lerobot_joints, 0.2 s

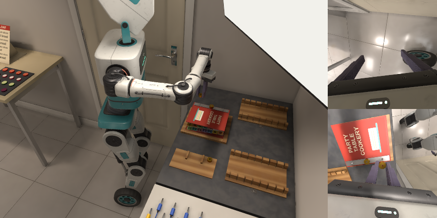R joints 88 10 -82 83 -93 97 -164, 463 6 980, 0 0 -100, -84 54 0, 25. L joints -24 20 -50 32 35 -17 -70, -180 325 394, -34 0 -94, 94 3 -34, 128. Torso joints 387. Base. Camera 359 -1116 1860, -7 74 -67, 100 8 -2
{"right_j1.pos": 87.9, "right_j2.pos": 9.5, "right_j3.pos": -82.1, "right_j4.pos": 83.1, "right_j5.pos": -93.0, "right_j6.pos": 97.3, "right_j7.pos": -163.9, "right_grip.pos": 19, "left_j1.pos": -24.1, "left_j2.pos": 20.4, "left_j3.pos": -50.2, "left_j4.pos": 32.1, "left_j5.pos": 35.1, "left_j6.pos": -16.6, "left_j7.pos": -70.0, "left_grip.pos": 100, "t1.pos": 386.5, "forward.pos": 0.0, "left.pos": 0.0, "turn_left.pos": 0.0}

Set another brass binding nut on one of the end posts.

{"right_j1.pos": 87.8, "right_j2.pos": 9.7, "right_j3.pos": -82.1, "right_j4.pos": 83.2, "right_j5.pos": -93.0, "right_j6.pos": 97.2, "right_j7.pos": -163.9, "right_grip.pos": 0, "left_j1.pos": -24.0, "left_j2.pos": 20.4, "left_j3.pos": -50.2, "left_j4.pos": 32.1, "left_j5.pos": 35.2, "left_j6.pos": -16.6, "left_j7.pos": -70.0, "left_grip.pos": 100, "t1.pos": 386.5, "forward.pos": 0.1, "left.pos": 0.0, "turn_left.pos": 0.0}
